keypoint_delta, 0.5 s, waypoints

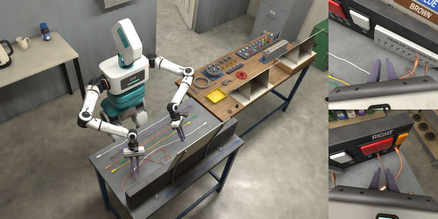R -112 1617 928, 8 86 -50, -99 0 -16, 19. L 207 1616 1203, 35 87 -36, -33 -24 -91, 19. Base. Camera 1716, 3 74 68, 100 -4 0

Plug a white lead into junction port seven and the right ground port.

R515511543433501488438500530 L613507611547512583505500588
